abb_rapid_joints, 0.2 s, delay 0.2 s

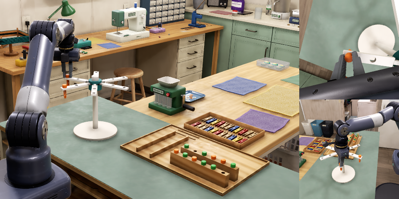R joints -39 51 41 0 83 -1, 539 394 250, 8 6 -100, 65 -76 1, 17. Torso joints 582. Base. Camera -689 -1161 869, 71 61 -35, 66 -75 4
MoveAbsJ [-39.4,50.7,40.7,-0.3,82.8,-1.1], vmax, fine, tool0;
g_MoveTo 16.8;
Set_torso [581.8];
Set_base [0.0,0.0,0.0];

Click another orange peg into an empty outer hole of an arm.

MoveAbsJ [-39.0,50.8,39.0,0.5,85.3,-1.3], vmax, fine, tool0;
g_MoveTo 7.5;
Set_base [0.0,-0.2,0.0];
